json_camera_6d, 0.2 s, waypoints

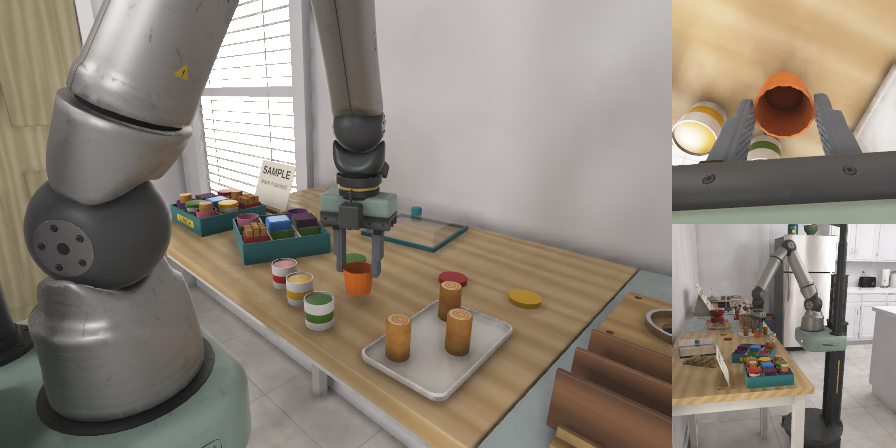R 36 68 662, 1 95 32, 92 11 -37, 48. Base. Camera 339, -1 -95 -31
{"arm": {"position": [0.036, 0.068, 0.662], "rotation": [0.382, -0.300, 0.874, 0.924, 0.109, -0.366], "gripper": 0.048}, "base": [0.000, 0.000, 0.000]}

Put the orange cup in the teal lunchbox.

{"arm": {"position": [0.017, 0.030, 0.679], "rotation": [0.380, -0.299, 0.875, 0.925, 0.109, -0.365], "gripper": 0.047}, "base": [0.000, 0.000, 0.000]}
